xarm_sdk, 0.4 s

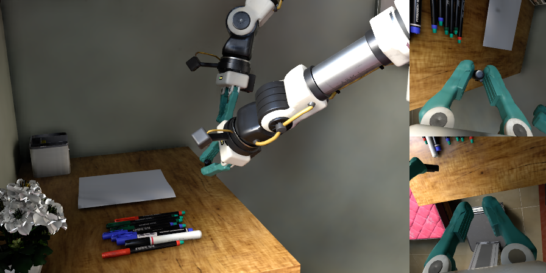R 543 -240 189, 26 17 -95, 1 -99 -17, 12. L 611 -133 130, 38 -67 -64, -12 -72 68, 10. Camera 835 619 389, -27 -93 -26, -96 28 -2
right.set_servo_cartesian([542.5, -239.8, 189.2, -169.8, -15.0, -2.3])
right.set_gripper_position(137)
left.set_servo_cartesian([611.2, -133.0, 129.8, 133.3, -21.1, 11.3])
left.set_gripper_position(115)

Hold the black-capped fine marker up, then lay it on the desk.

right.set_servo_cartesian([626.8, -201.4, 130.1, -164.1, -23.2, -4.7])
left.set_servo_cartesian([627.1, -92.7, 137.3, 121.1, -7.6, 20.0])
left.set_gripper_position(0)
